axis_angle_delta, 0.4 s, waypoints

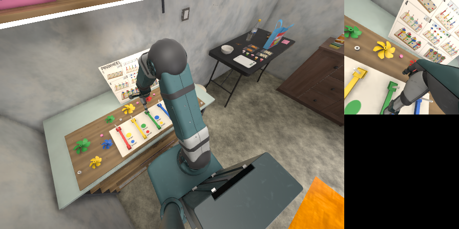R 523 61 96, -36 10 -93, 92 -10 -37, 70, tips 16 -12 123, 15 102 125, 6 44 74. Base. Camera 1 138 752, 48 -27 -84, -49 -87 0

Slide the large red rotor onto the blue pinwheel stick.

position: -0.6 -3.6 1.6; rotation: -0.11 -0.64 -0.76 3.7; gripper: 4.1; thumb: 0.0 2.0 -0.6; index: 0.1 -2.2 -1.4; middle: 0.0 0.0 0.0
base: 0.0 0.0 0.0
